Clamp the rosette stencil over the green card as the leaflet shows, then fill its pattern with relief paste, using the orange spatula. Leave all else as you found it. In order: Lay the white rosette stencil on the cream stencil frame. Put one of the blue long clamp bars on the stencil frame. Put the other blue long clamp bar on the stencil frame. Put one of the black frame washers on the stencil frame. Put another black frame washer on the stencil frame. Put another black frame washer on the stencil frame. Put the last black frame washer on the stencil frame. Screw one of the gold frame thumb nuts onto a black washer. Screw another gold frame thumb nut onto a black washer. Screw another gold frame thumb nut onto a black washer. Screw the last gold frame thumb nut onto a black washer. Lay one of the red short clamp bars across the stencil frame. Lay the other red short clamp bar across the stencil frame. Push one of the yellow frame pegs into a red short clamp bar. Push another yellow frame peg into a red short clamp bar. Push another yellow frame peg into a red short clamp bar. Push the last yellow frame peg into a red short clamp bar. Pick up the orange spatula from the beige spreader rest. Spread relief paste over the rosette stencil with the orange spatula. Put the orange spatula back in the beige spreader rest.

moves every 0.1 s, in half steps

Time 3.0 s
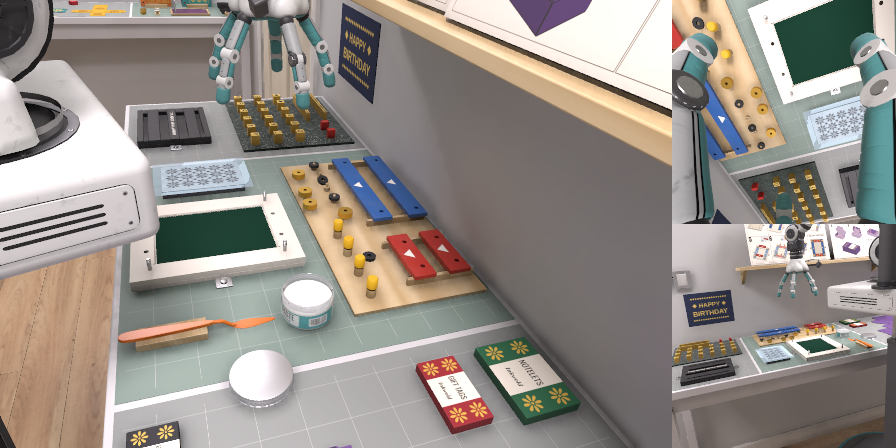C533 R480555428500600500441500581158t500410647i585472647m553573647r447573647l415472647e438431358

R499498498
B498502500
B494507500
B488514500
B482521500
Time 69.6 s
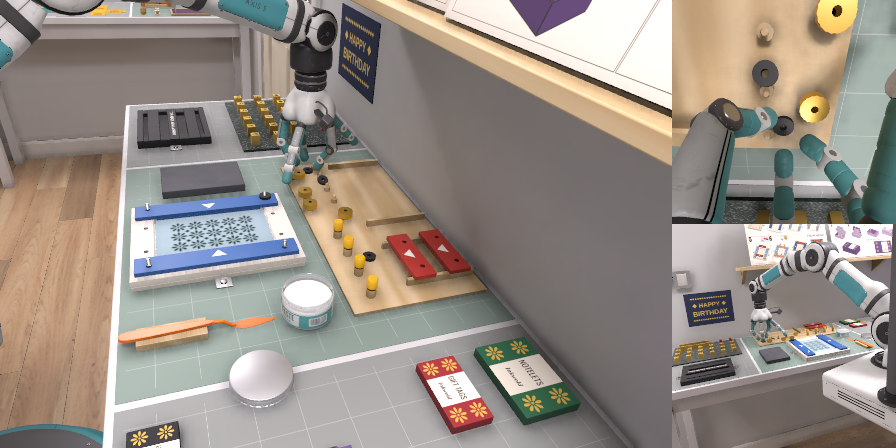C533 R492609475500600500416500555031t500477647i613464629m513519647r486519647l387463629e421519407

R501518497
R499514498
R499508496
hold
hold
R499502498t500502500m499498500r501498500
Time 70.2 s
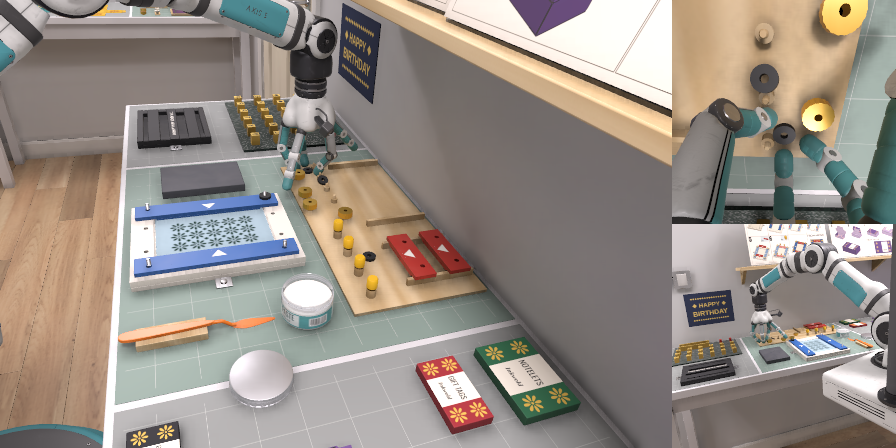C533 R493612475500600500416500555030t500477647i613464629m513519647r486519647l387463629e421519408

Rt500505500m497496500r503496500
Rt500505500
Rt500505500m497496500r503496500
Rt500505500m497496500r503496500
Rt500505500m497496500r503496500
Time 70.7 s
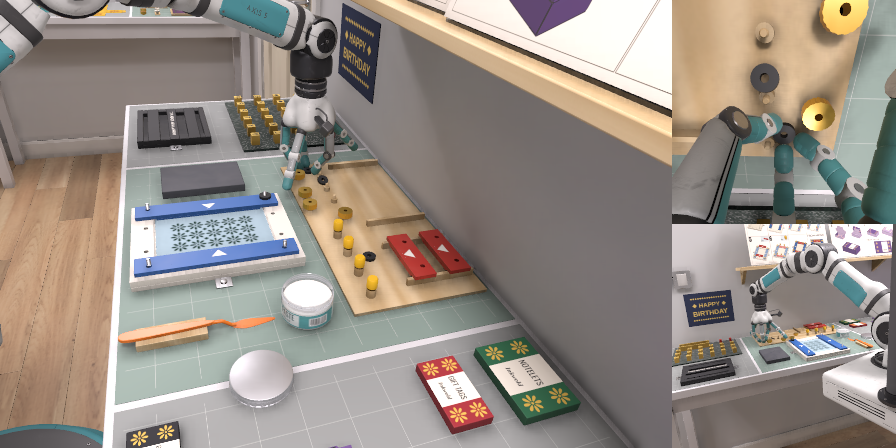C533 R493612475500600500416500555017t500484647i613464629m510513647r490514647l387463629e422520408

Rt500506500m497495500r504495500
Rt500500499m500499500r504495500
Rt500504498i499500501m498497498r502497498l501500501
Rt500507496i496501504m496495496r503496496l504501503
Ri494501505r502497497l505502504
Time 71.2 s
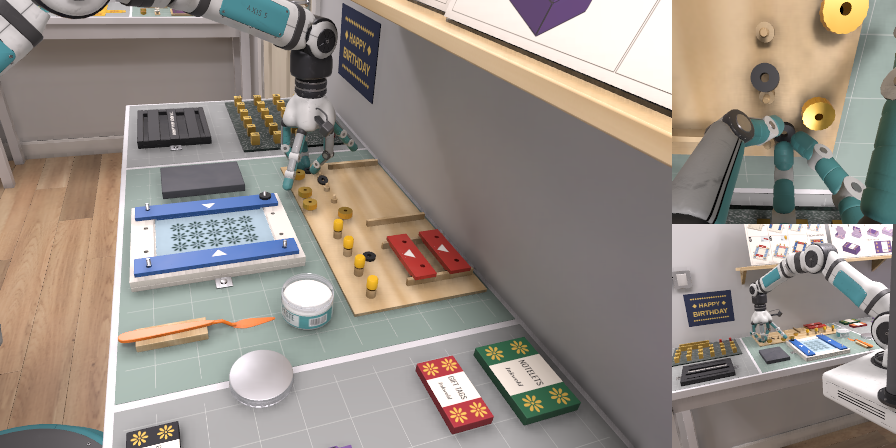C533 R493612475500600500416500555012t500487647i611464631m509511647r492511647l390464631e422520408

Rt500506497i494502505l505502504
Rl505502504
Ri495502503
Ri496501503m497497498l504501503
Ri497501503l504501503
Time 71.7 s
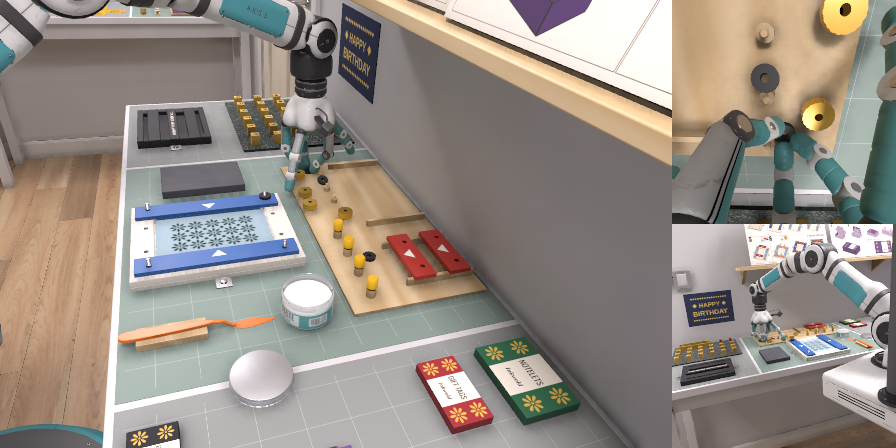C533 R493612475500600500416500555011t500487646i603466637m508511646r492511647l396466636e422520408

R495496497
R489490497
R473480494498500501500i501499499m498497498r503497498
R453466492t500503498i503499498m498497498r503497498l501500501
R431458486t500504498i502500499m497496498l503501502
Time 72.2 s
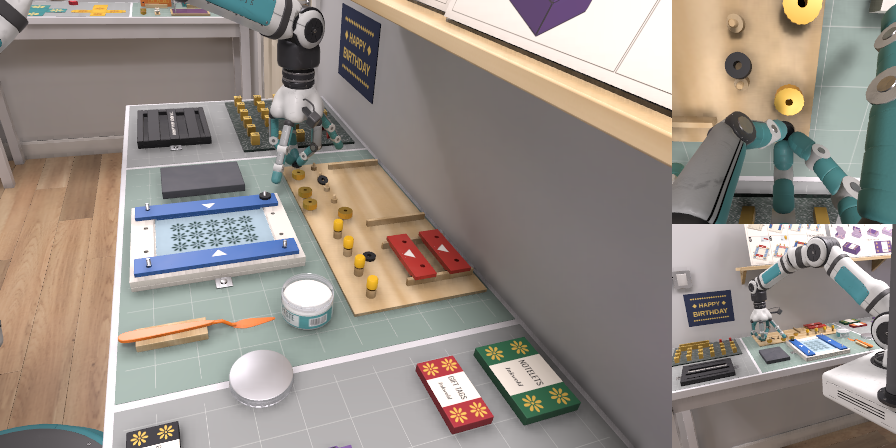C533 R485607474500600499416500555006t500490645i605466636m507509645r493509646l399467638e417515406

R417460478t500505497i500501500r503496497l504501503
R415468464i498501501m496495497r504496497l505502503
R419476448t500506496i497500502m496495496r504495496l505502503
R425484429t500507496i494501504m495494496r505494496
R430492417i493502504l505501502
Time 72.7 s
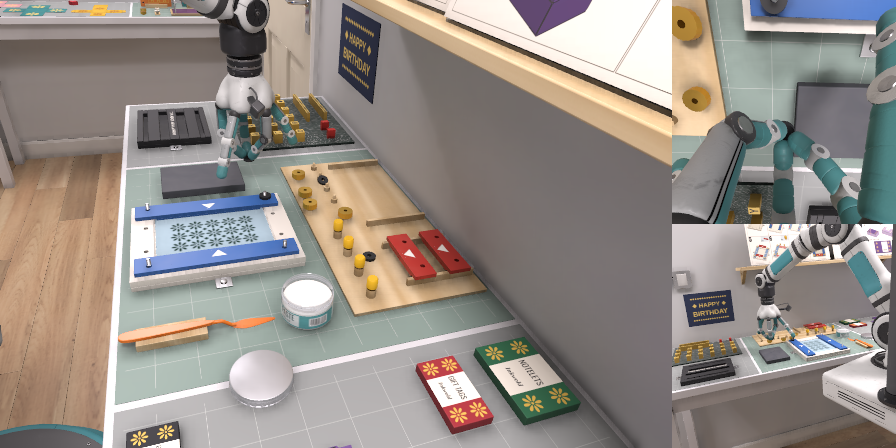C533 R463600461500600500416500555006t500490645i600467640m507509645r492509646l405469642e401498393

R433496414i495502503l505501502
R433496414i496502502l505501502
R430496413i495502503
R429498415
R428502420i495501502l501501501
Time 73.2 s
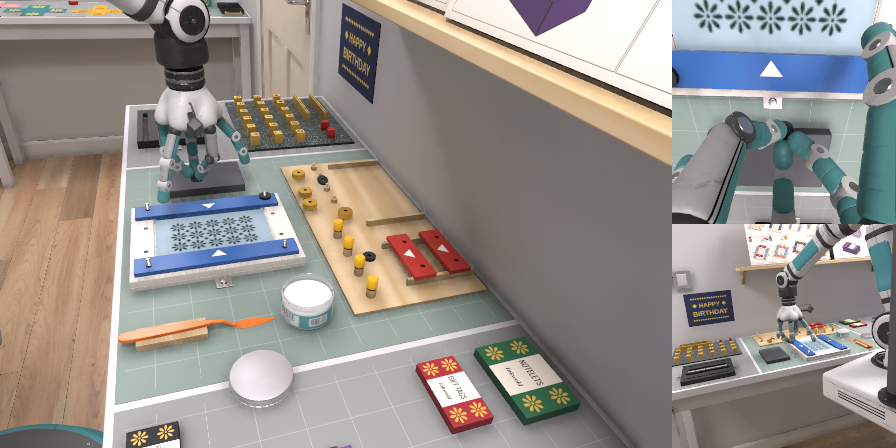C533 R444600437500600500416500555006t500490645i592470644m507509646r493509646l410470644e384488375

R427504422
R433506433
R445508446
R466506465
R481504481
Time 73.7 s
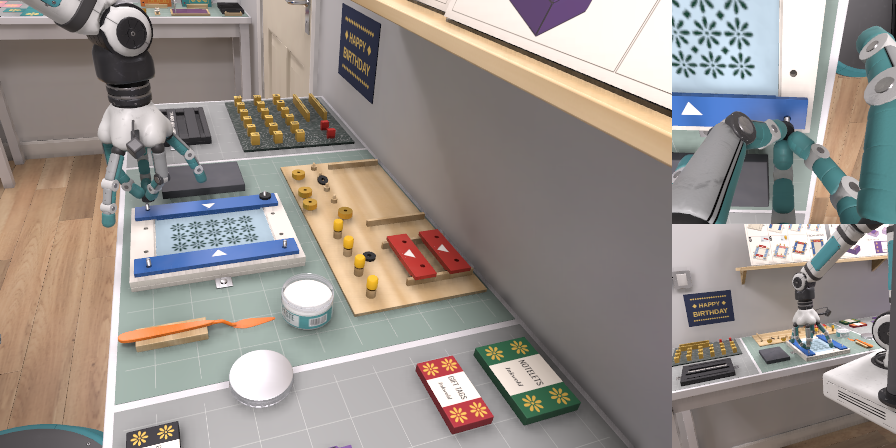C533 R429602423500600500416500555006t500490645i590471645m507509646r493509646l411471645e371485360

R493502492500500500500
hold
hold
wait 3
R502500499
hold
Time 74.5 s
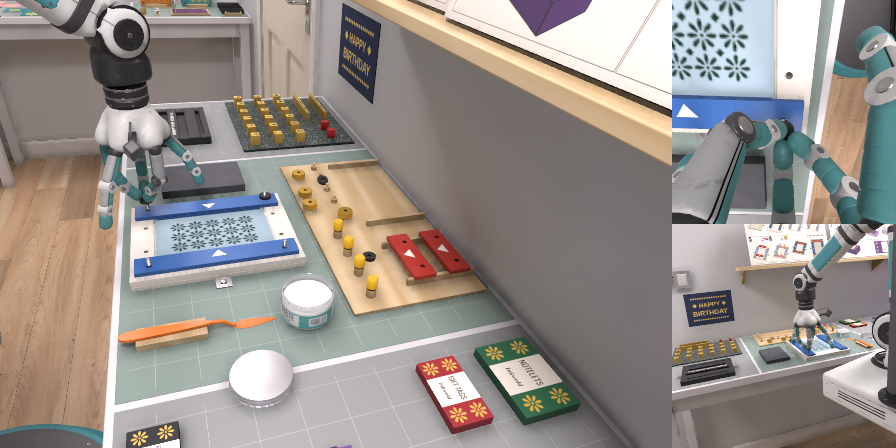C533 R429603423500600500416500555006t500490645i590471645m507509646r492509646l411471645e370485360

hold
R499498498
hold
R499500498
R501502496
R501504496501500502500
R501506497
R500510500
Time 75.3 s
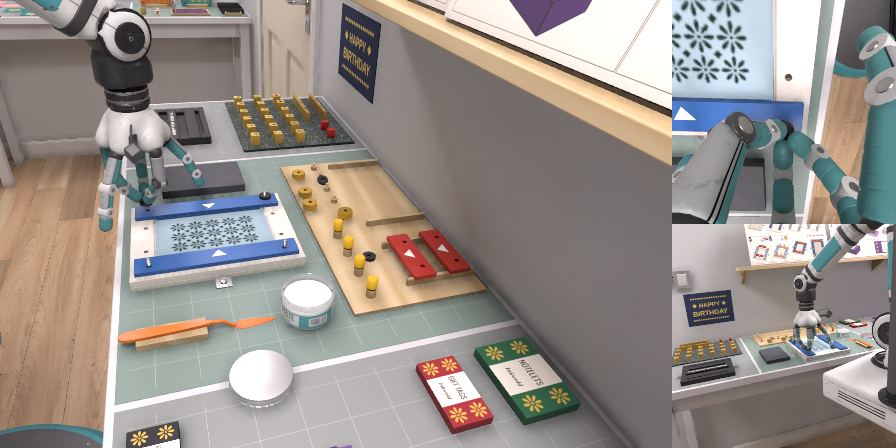C533 R429604423499600500416500555006t500490645i590471645m507509646r492509646l411471645e371485360

R499514498
R501512497
R501508497
hold
hold
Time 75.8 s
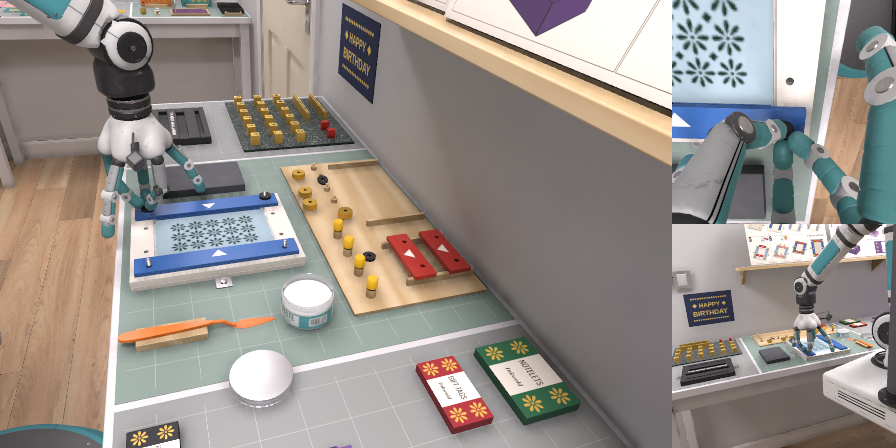C533 R429606423500600500416500555006t500490645i590471645m507509646r492509646l411471645e372485362

hold
Rt500506496i502500499m497496496r504496496l498499499
Rt500498499i510497495m500501499r500501499l489496494
Rt500490501i515495491m505507501r496507501l481494488
Rt500488502i517494489m506509502r494509502l483494488
Rt500490502i514496490l488496491
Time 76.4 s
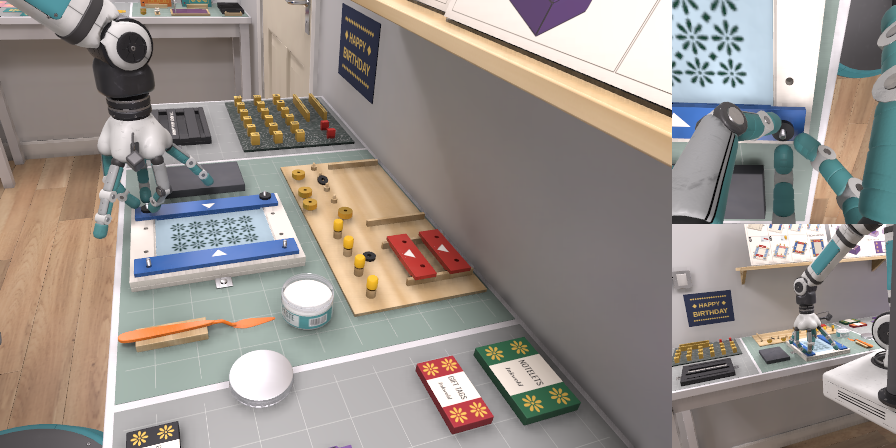C533 R429606423500600500416500555023t500480646i607465635m511515646r488515646l393465634e372485362

Ri509497492l492497493
Ri504499496r499502500
Ri503499497
R499496498t500501500r501500500l499500499
R499492498
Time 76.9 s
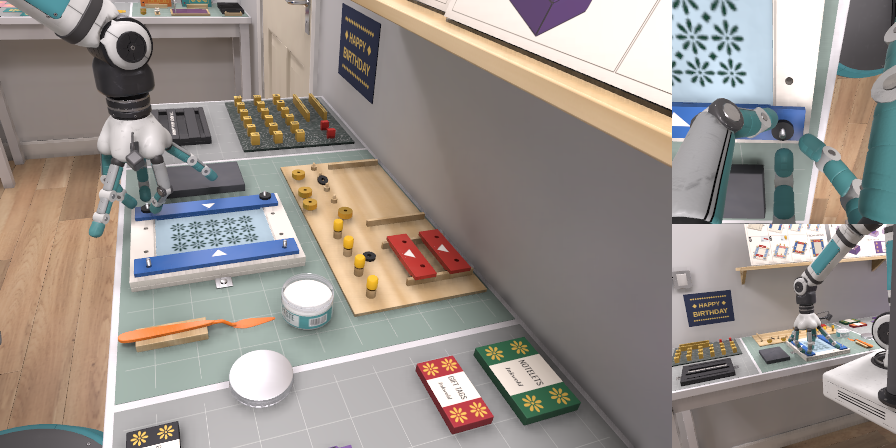C533 R429606423500600500416500555028t500478646i611464631m513518647r487518647l387463629e372485362

R508486498500502500500
R517480495500510500500
R539478490500522500500
R562482484500536500500
R582490480500548500500
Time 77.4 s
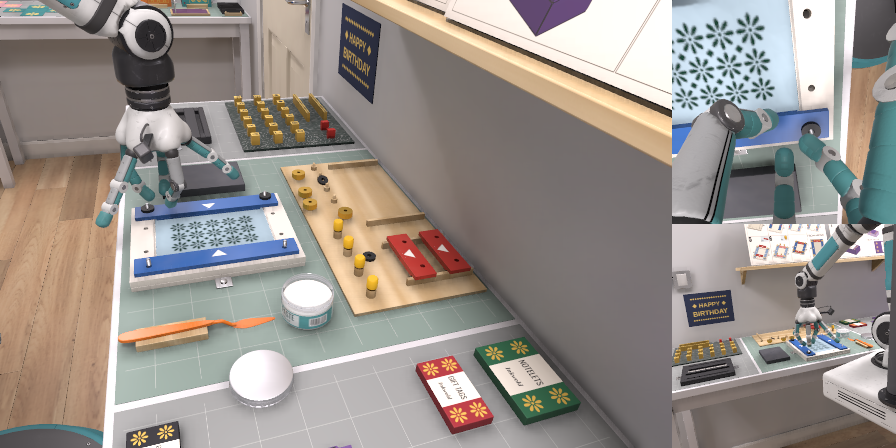C533 R439601420499600500430499571028t500478646i611464631m513518647r488518647l387463629e374485363

R595496476500556500500
R602500472500558500500
R604498469497558499500
R603494467497558499500
R600492464498556501500
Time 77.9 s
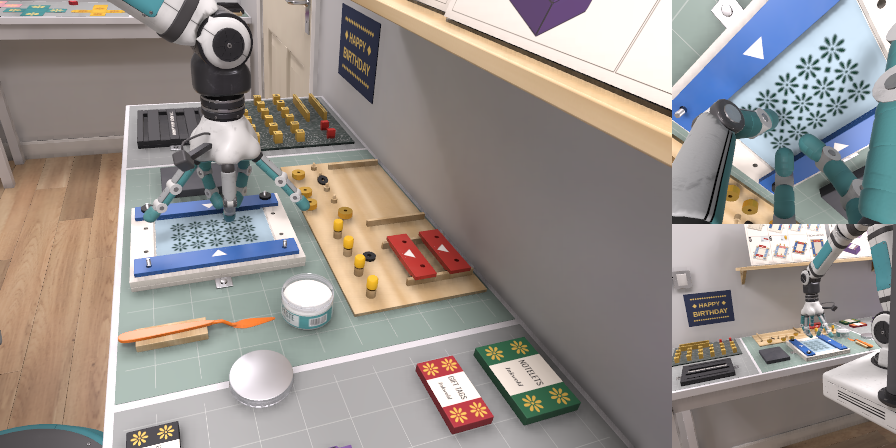C533 R468601413498600500478500598028t500478646i611464630m513518647r488518647l387463629e389488370

R599492462498554501500
R599492462497554499500
R600494466497556499500
R600496470497558499500
R600502479497560499500
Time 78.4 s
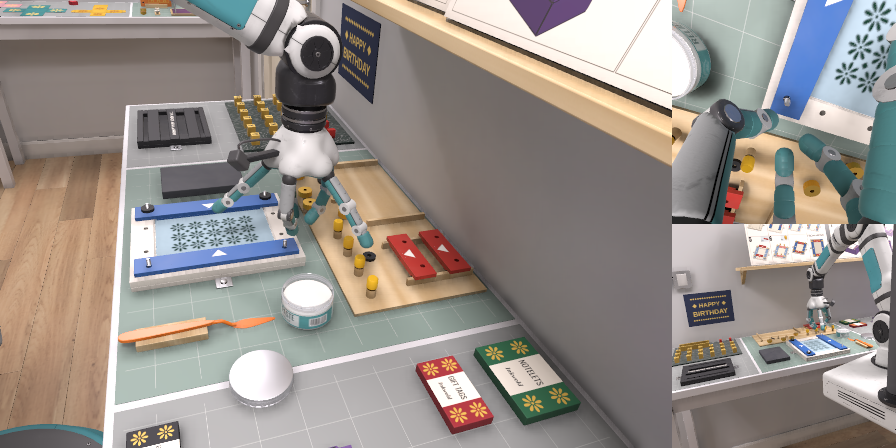C533 R496599404497600499532502595028t500478646i611464630m513518647r488518647l387463629e408495373

R601508489499564496500
R596514497501564496500
R587518502501560496500
R570524503501550496500
R547526502501534496500
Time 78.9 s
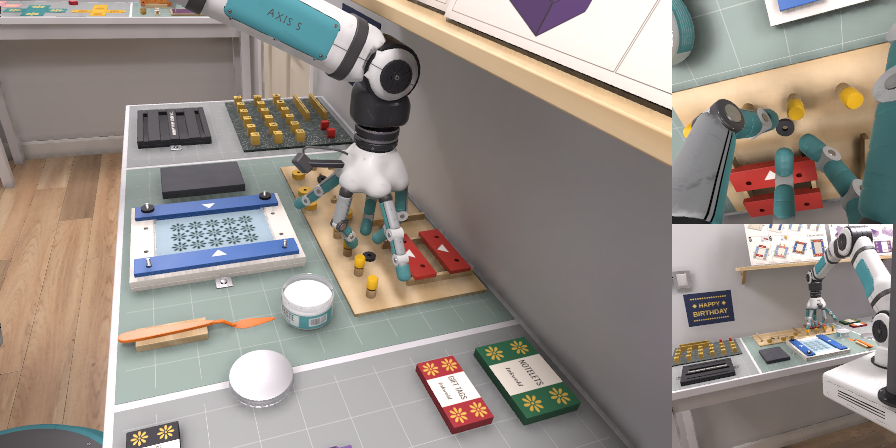C533 R519605404499600500576501565028t500478646i611464630m513518647r488518647l387463629e427507377

R523522501501518497500
R508514499
R500508500
R498502501499500498500
hold
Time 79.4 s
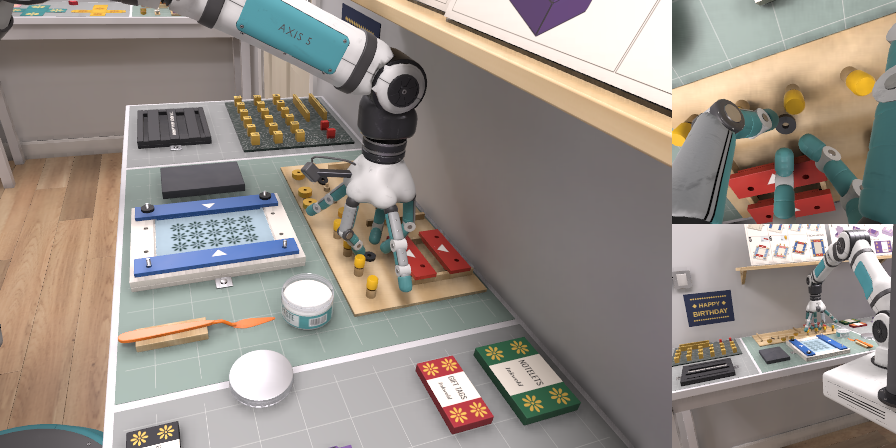C533 R521608404500600500580500561028t500478646i611464630m513518647r488518647l387463629e430510377

hold
hold
hold
R497498499
R496498499
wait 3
R499504498
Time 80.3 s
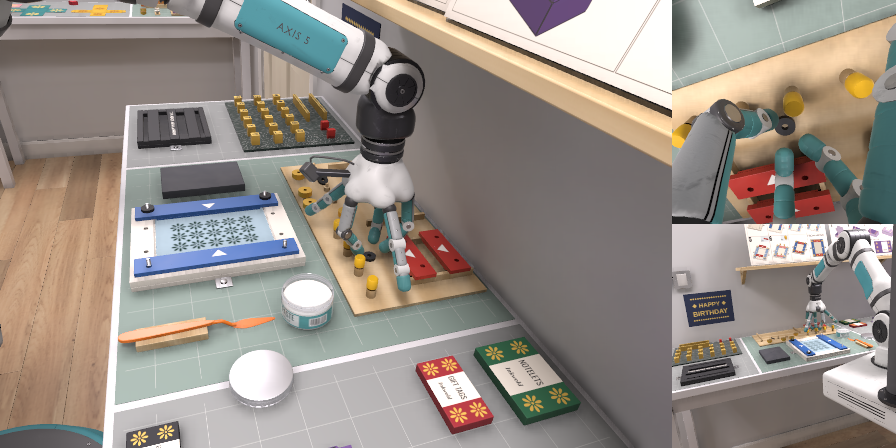C533 R521608404500600500579500561028t500478646i611464630m513518647r488518647l387463629e429510377

R499512498
R498518501
R498516501
hold
R497506499r499501500
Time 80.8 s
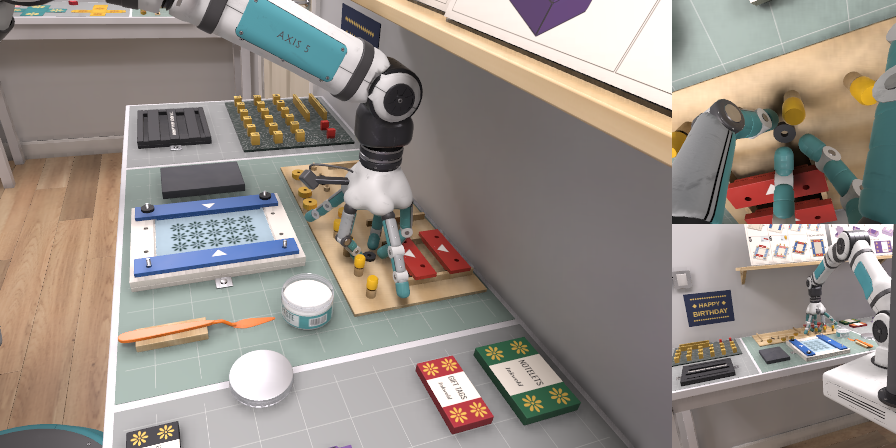C533 R521611405500600500580500561026t500478646i611464630m513518647r488516646l387463629e430511377

hold
Rt500501500i501500499m499498500r500500501
Rt500505500m497496500r502497500
hold
Rt500505500i502499498m497496500r503496500
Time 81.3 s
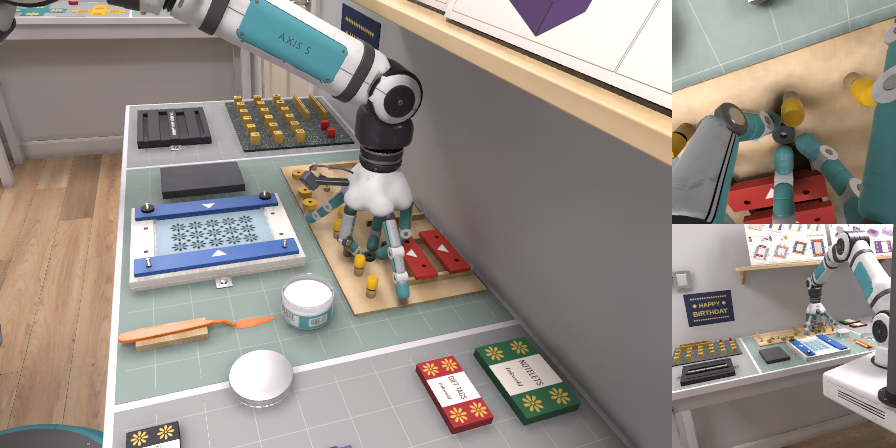C533 R521612405500600500579500561020t500482647i610464632m511515647r489515646l387463629e430511378

Rt500505500m497496500r503496500
Rt500505500m497496500r503496500
Rt500499500m497496500r500500499
Rt500503498m498498498r502497498l501500501
Rt500506496i499500501m497496497r503495497l504501503
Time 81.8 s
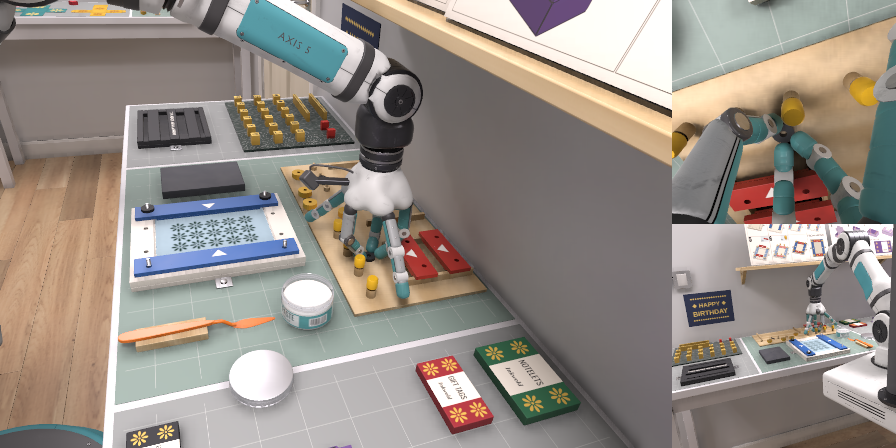C533 R521612405500600500579500561014t500484647i612464630m508511647r491512646l387463629e430511378

Ri497501502m498497497r503496498l505502504
Ri497501503l505502504
Ri497501503l503501503
Rt500503499i495502504m498497498
Ri498501502l503501503
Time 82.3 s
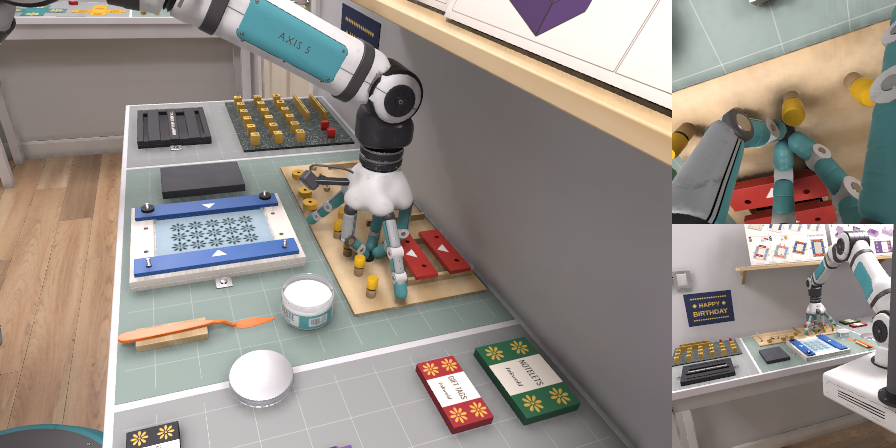C533 R521612405500600500579500561007t500489644i607465635m507509645r492510645l393465634e430511378

R499498498t500503499m498498499r502497498l506502504
R497490499i501500499r503497498l506502504
R494478495t500504498i499500500m497497498r503497498l506502504
R489466491t500505497i498501501m496496497r503496497l505502503
R476458484499502498500i495502504r504496497l506502504
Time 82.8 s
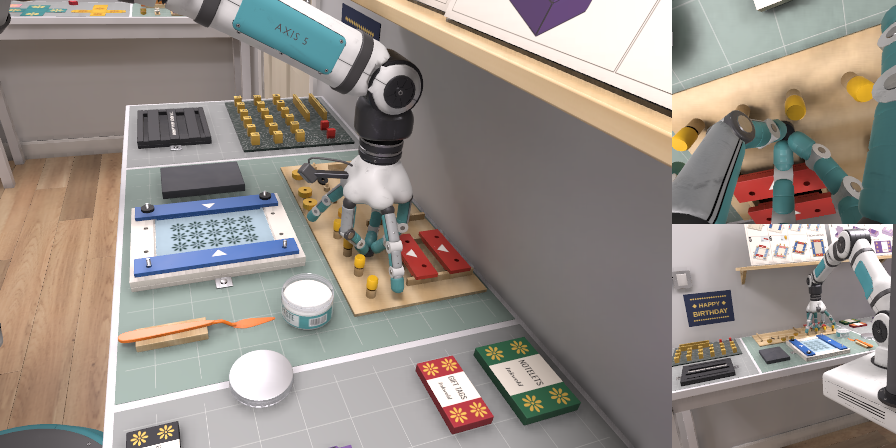C533 R520608404500600500580500561006t500490645i604466637m507509645r493509645l401468640e428509377

R457460478498506501500t500506496i494502504m495495496r504495496l506502503
R433466481498516501500i494502504l506502503
R415478489498524501500l505502503
R406486500500534500500i495501503l504501502
R408496508502540499500
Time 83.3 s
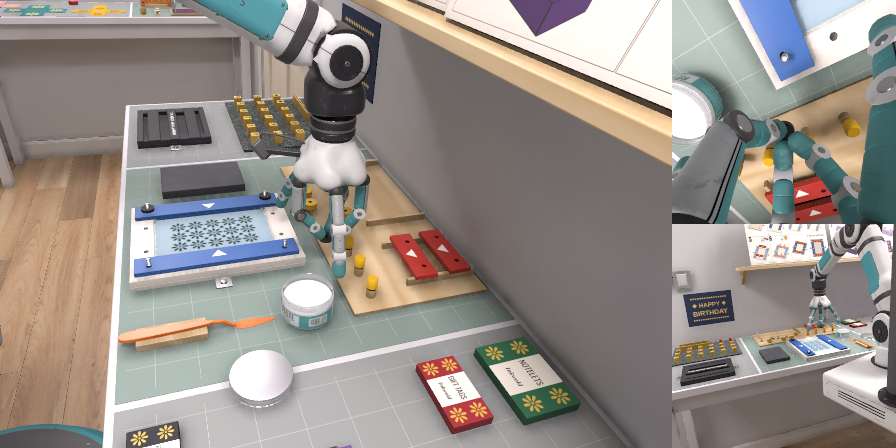C533 R501600401500600499589500545006t500490644i597469642m507509645r493509645l409471644e412497373

R423502508503536501500i496501502
R443506505503528501500
R469508501501518502500
R485506500501508502500i498501501
hold
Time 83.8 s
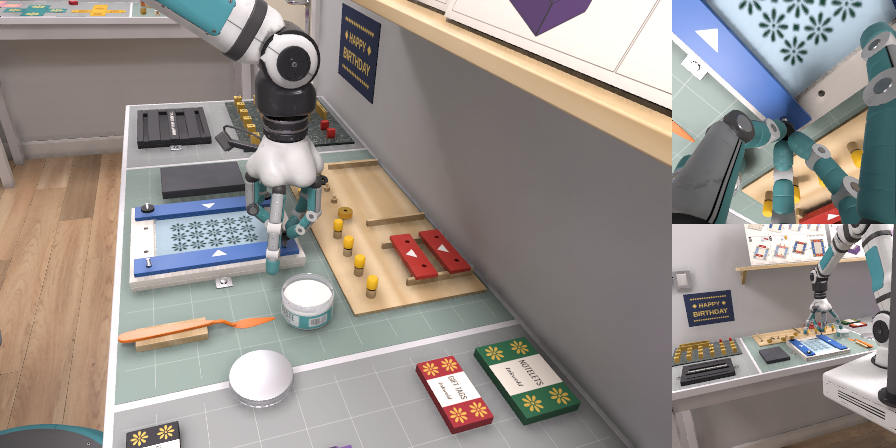C533 R488602402500600500597500523006t500490644i592470644m507509645r493509645l410471645e403492371

hold
R499500498500500500500i498501501
hold
hold
R500500500
R500502500
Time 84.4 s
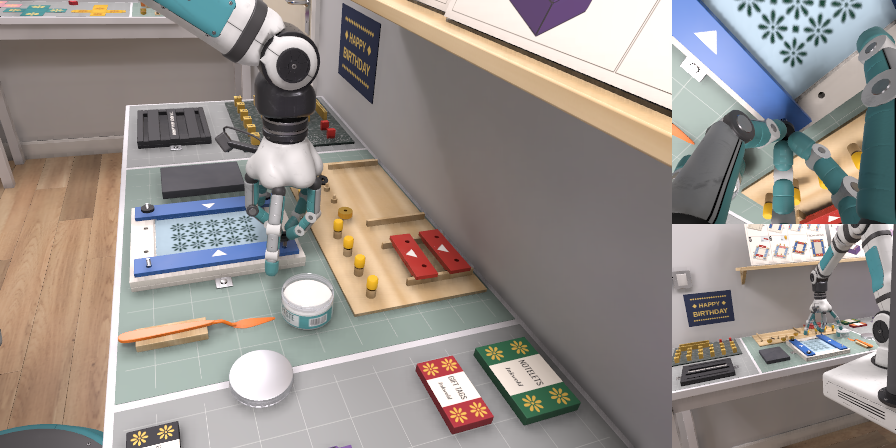C533 R488602402500600500597500523006t500490644i590471645m507509645r493509645l410471645e403493372

R500504500
R499506498
R499510498
R499514498
R499512498
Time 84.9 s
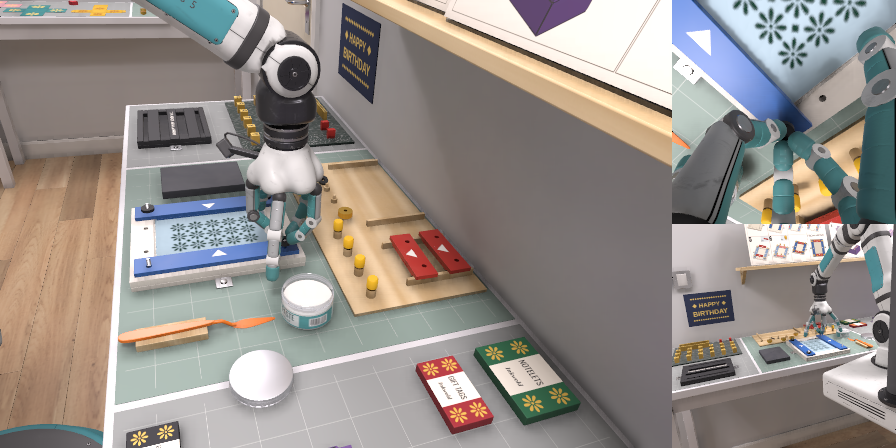C533 R488605402500600500597500523006t500490644i590471645m507509645r493509645l410471645e405493372

R499506498
R499502498
hold
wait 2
Rt500505497i501499499m496496497r503496497l498499499
Rt500498499i511496494m500501499r500501499l490497495
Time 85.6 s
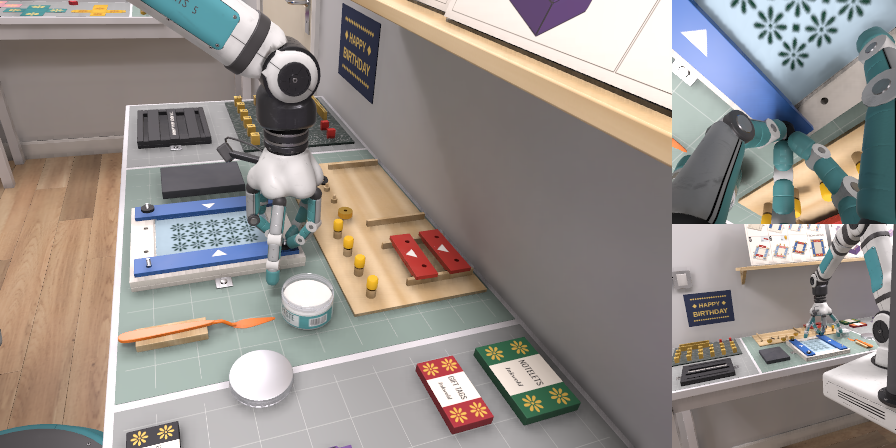C533 R488606402500600500597500523006t500490644i590471645m507509645r493509645l409470644e405493372

Rt500491501i518494488m504507501r496507501l482494489
Rt500488502i517495488m506509502r494509502l484495489
Ri514496489l488496491
Rl492497493
Rt500499501
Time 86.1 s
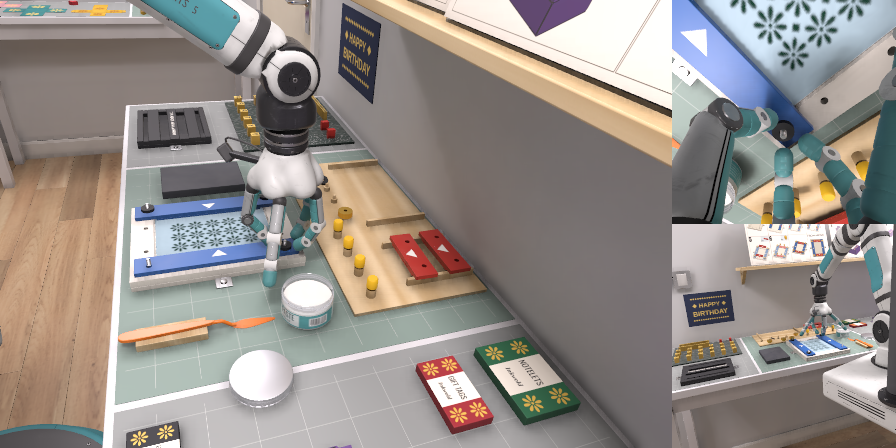C533 R488606402500600500597500523028t500478646i613464629m513517647r487518646l389464631e405493372

hold
R497496499t500499500m501502500r499502500
R497492499
R499486504
R503482516t500499500
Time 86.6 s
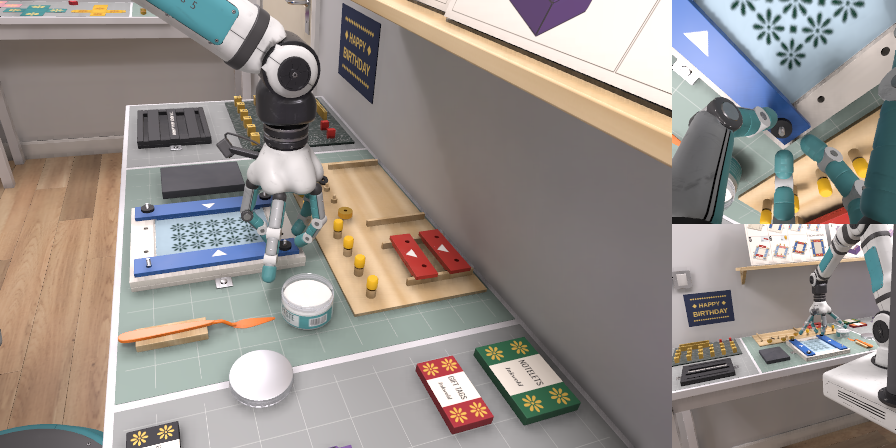C533 R488604403500600500597500523032t500477646i613464629m514519647r486519646l388463629e405493372

R507482536502498499500
R511484555502496499500
R515488573500496500500
R517494587500494500500
R518500595500494500500
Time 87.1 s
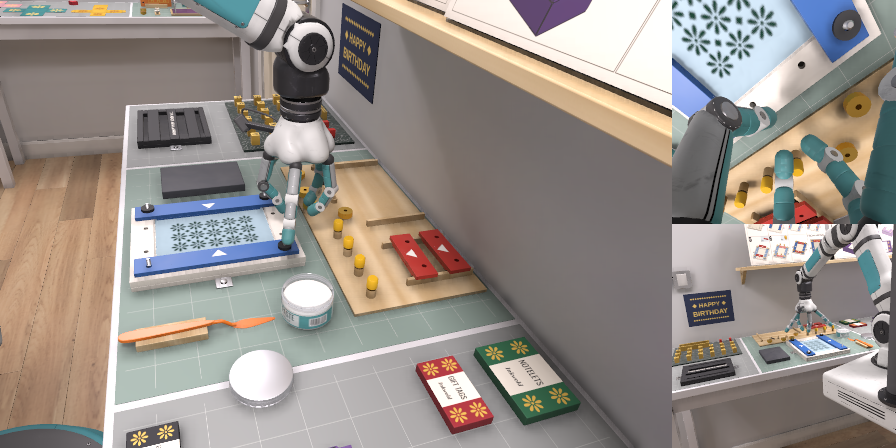C533 R492602422500600500596500527032t500476646i613464629m514519647r486520646l388463629e409496379

R518502595500494500500
R519502595502494499500
R519502595502494499500
R518504595502494499500
R519508593501494497500
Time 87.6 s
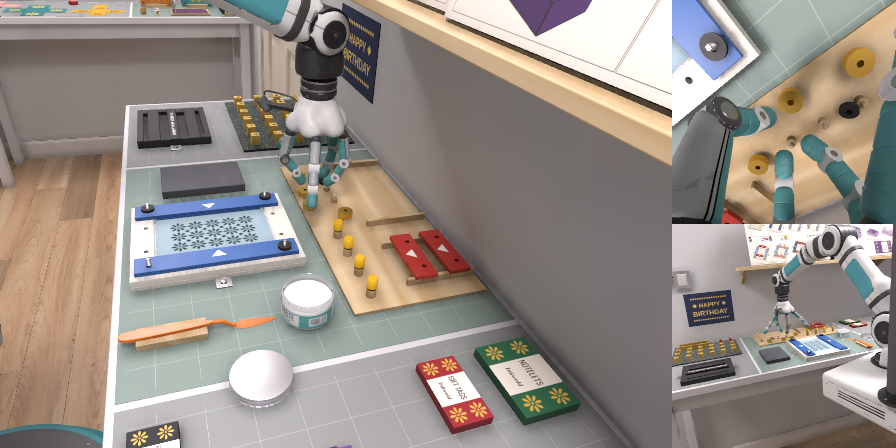C533 R498603449500600500594500533032t500476646i613464629m514519647r486520646l388463629e418506392

R516508583501494497500
R513508567
R511506547502496499500
R506506525
R502502512
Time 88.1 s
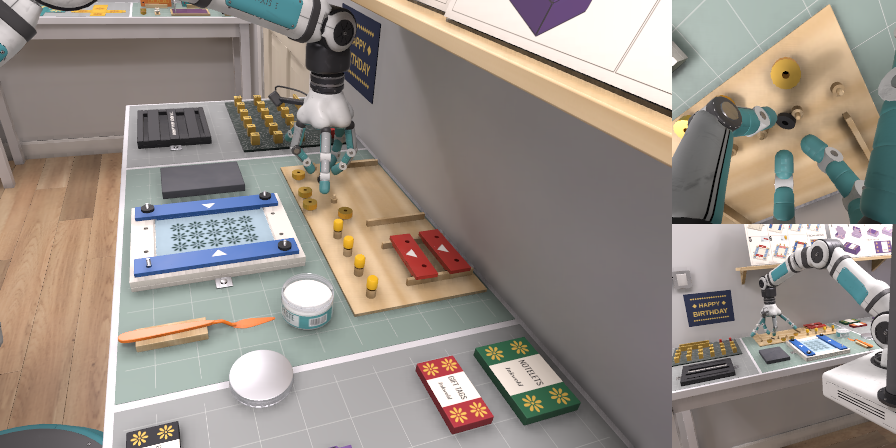C533 R500606464500600500593500536032t500476646i613464629m514519647r486520646l388463629e423516402

hold
hold
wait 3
R501498496
hold
R501498496
